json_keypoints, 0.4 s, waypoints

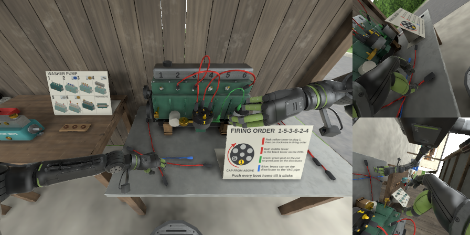R 387 -195 446, 64 58 -51, -67 74 1, 68, tips 15 5 124, 24 88 125, 6 88 125, -10 40 66, -22 39 60. L 373 92 89, 10 -20 -98, -35 91 -22, 32, tips 15 -23 124, 24 -70 126, 6 -70 125, -10 -41 66, -22 -39 59. Base. Head 0 41. Camera 106 -1 677, 75 0 -66, 0 -100 0
{"right": {"points": [310.4, -264.6, 506.7, 416.3, -227.5, 445.4, 357.7, -162.2, 446.6], "thumb": [15.0, 5.3, 124.2], "index": [23.9, 87.9, 125.2], "middle": [6.2, 88.2, 125.2], "ring": [-10.0, 40.3, 66.0], "little": [-21.6, 38.8, 59.8]}, "left": {"points": [360.8, 115.2, 205.8, 364.4, 115.3, 83.1, 382.4, 68.1, 94.5], "thumb": [15.2, -23.3, 124.5], "index": [23.9, -70.0, 125.6], "middle": [6.0, -70.2, 125.2], "ring": [-9.7, -40.6, 66.0], "little": [-21.6, -38.5, 59.5]}, "base": [0.0, 0.0, 0.000], "head": [0.000, 0.720]}

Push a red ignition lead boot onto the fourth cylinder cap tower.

{"right": {"points": [310.4, -264.9, 506.5, 416.4, -227.8, 445.3, 357.5, -162.3, 446.6], "thumb": [15.1, 5.4, 124.2], "index": [23.8, 88.4, 124.8], "middle": [6.0, 88.1, 125.3], "ring": [-10.0, 40.3, 66.1], "little": [-21.4, 38.8, 59.8]}, "left": {"points": [388.1, 99.5, 177.0, 360.8, 105.7, 57.5, 384.4, 59.7, 60.9], "thumb": [15.2, -23.2, 124.6], "index": [23.9, -69.2, 125.1], "middle": [6.1, -69.8, 124.8], "ring": [-9.8, -40.7, 65.7], "little": [-21.5, -39.0, 59.2]}, "base": [0.1, -0.2, 0.000]}
